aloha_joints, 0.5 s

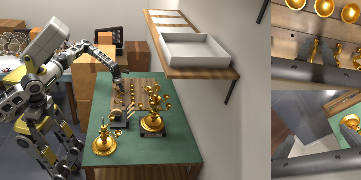R joints 156 73 -114 118 -54 115 -131, 280 -319 348, 0 0 -100, 0 100 0, 110. L joints 89 86 -108 110 -109 60 44, 404 439 37, 28 7 -96, 25 -97 0, 28. Torso joints 428. Base. Camera 735 -818 966, -14 80 -58, 98 21 5
[1.561, 1.507, -1.885, 1.914, -1.897, 1.046, 0.769, 0.26, 2.716, 1.277, -1.995, 2.062, -0.949, 2.012, -2.284, 1.00, 0.428, 0.000, 0.000, 0.000]

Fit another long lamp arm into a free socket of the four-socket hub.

[1.560, 1.511, -1.885, 1.913, -1.890, 1.036, 0.762, 0.00, 2.716, 1.277, -1.995, 2.062, -0.948, 2.012, -2.284, 1.00, 0.428, 0.000, 0.000, 0.000]
